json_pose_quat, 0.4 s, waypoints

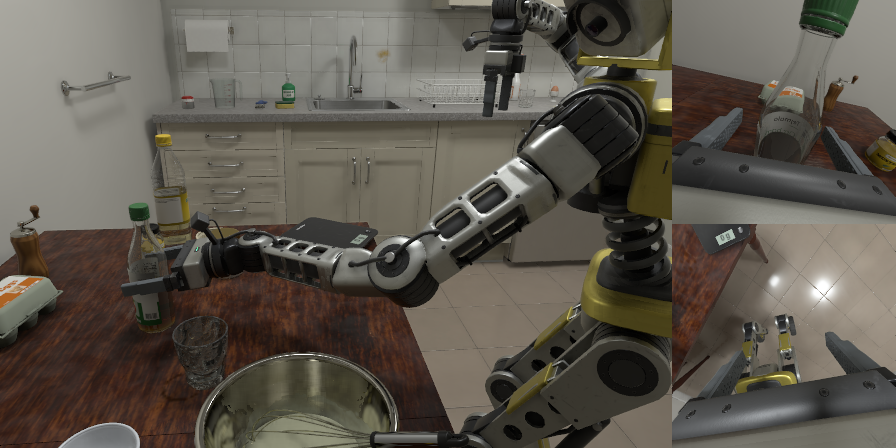R 276 -165 1117, 0 0 -100, 0 -100 0, 110. L 678 495 871, 79 59 -17, 60 -80 0, 110. Camera -11 911 1261, 51 -77 -38, -83 -56 1
{"right": {"position": [0.276, -0.165, 1.117], "rotation": [0.001, -1.000, 0.000, -0.001], "gripper": 0.110}, "left": {"position": [0.678, 0.495, 0.871], "rotation": [0.204, -0.726, -0.244, -0.609], "gripper": 0.110}}

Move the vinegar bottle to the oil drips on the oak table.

{"left": {"rotation": [0.203, -0.726, -0.244, -0.610], "gripper": 0.061}}
